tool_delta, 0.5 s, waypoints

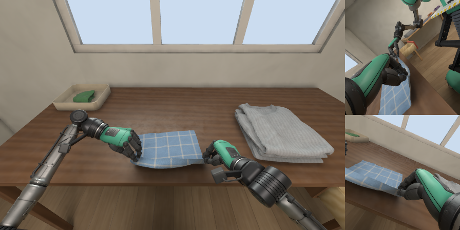R 121 429 299, -34 88 32, 0 -34 94, 0, tips 15 38 126, 20 52 126, 4 51 126, -12 47 121, -28 49 109. L -132 429 300, 48 87 -13, -84 49 22, 0, tips 12 -40 124, 22 -47 125, 4 -50 127, -13 -47 121, -28 -48 109. Base. Head 0 32. Camera 1323, 0 62 78, 100 0 0

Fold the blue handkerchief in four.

R501518497504501500501t502519493i499489496m500495498r500500500l500500500 L492499493502497495500t504485494i498508497m500507496r500500500l500500500
